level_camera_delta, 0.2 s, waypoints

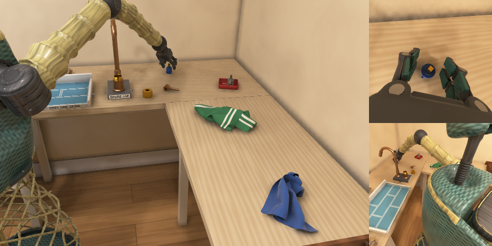R -75 689 1832, 22 74 63, 95 -1 -32, 60. Base. Camera 1604, 1 52 86, 100 -3 0

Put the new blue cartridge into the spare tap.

R499499500500500500460 B500500500
